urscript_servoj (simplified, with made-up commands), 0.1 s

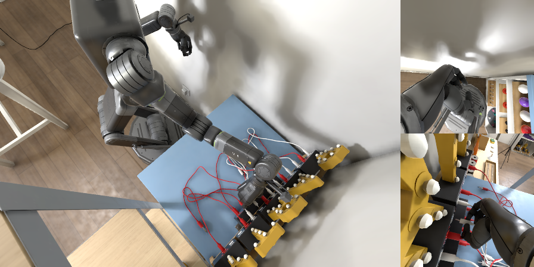R joints 29 15 49 79 -43 -99 110, 314 -654 97, 30 -27 -92, -93 -29 -22, 1, tips 17 35 106, 19 56 109, 7 45 63, -10 43 56, -22 42 51. L joints -16 12 -18 141 5 -100 89, 261 114 110, 3 -64 -77, -54 -66 53, 8, tips 18 -31 106, 18 -63 108, 7 -44 74, -10 -41 66, -21 -39 60. Torso joints 361. Base. Camera 77 -608 940, 13 33 -94, 95 -30 3
right: servoj([0.5148, 0.2595, 0.8633, 1.3832, -0.7545, -1.7291, 1.9177])
right: rq_move(253)
right: set_thumb([0.017, 0.035, 0.106])
right: set_index([0.019, 0.056, 0.109])
right: set_middle([0.007, 0.045, 0.063])
right: set_ring([-0.010, 0.043, 0.056])
right: set_little([-0.022, 0.042, 0.051])
left: servoj([-0.2719, 0.2095, -0.3136, 2.4552, 0.0845, -1.7494, 1.5475])
left: rq_move(235)
left: set_thumb([0.018, -0.031, 0.106])
left: set_index([0.018, -0.063, 0.108])
left: set_middle([0.007, -0.044, 0.074])
left: set_ring([-0.010, -0.041, 0.066])
left: set_little([-0.021, -0.039, 0.060])
set_torso([0.361])
set_base([0.000, 0.000, 0.0000])

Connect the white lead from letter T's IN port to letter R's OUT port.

right: servoj([0.5113, 0.2588, 0.8596, 1.3864, -0.7590, -1.7247, 1.9215])
right: rq_move(255)
right: set_thumb([0.018, 0.041, 0.103])
right: set_index([0.019, 0.049, 0.104])
right: set_middle([0.007, 0.044, 0.063])
right: set_ring([-0.011, 0.043, 0.056])
right: set_little([-0.021, 0.041, 0.051])
left: rq_move(234)
left: set_index([0.018, -0.064, 0.108])
left: set_middle([0.007, -0.043, 0.074])
left: set_ring([-0.010, -0.040, 0.065])
set_base([0.000, 0.000, -0.0001])
